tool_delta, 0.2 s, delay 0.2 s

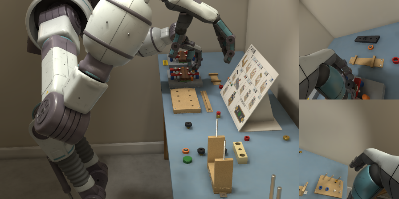R 119 345 1015, 1 100 1, 97 -1 -24, 119, tips 21 -14 152, 30 130 154, 6 130 155. L 213 800 2126, -3 100 5, -68 2 -73, 23, tips 21 -36 153, 33 -79 154, 9 -79 155. Base. Camera 1696, -1 42 91, 100 3 0

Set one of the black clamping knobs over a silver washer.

R500500500t500500500i500500500m500500500 L500500500500500510485t500491498i499504499m500506498 B500500500
